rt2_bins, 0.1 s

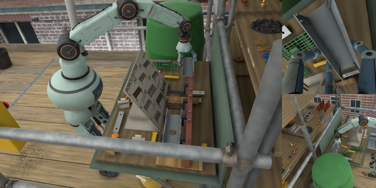R 597 255 105, 1 1 -100, 52 -85 0, 67, tips 0 -28 146, 59 34 147, -24 14 146. Base. Camera 622 -947 879, -21 73 -65, 98 18 -11

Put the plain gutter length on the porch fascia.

0 119 112 138 128 128 128 162 128 128 128 128 128 128 128 128 128 128 128 128
